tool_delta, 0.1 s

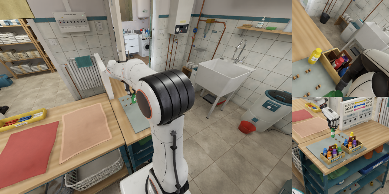R -100 508 630, 0 100 -1, 61 1 79, 7, tips 21 45 176, 22 84 178, 9 62 96, -14 58 85, -30 58 77. Base. Camera 670, 0 65 76, 100 0 0

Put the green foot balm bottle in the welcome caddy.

R510551464499500510493t502516496i503486495m500500496r500501496l500501497
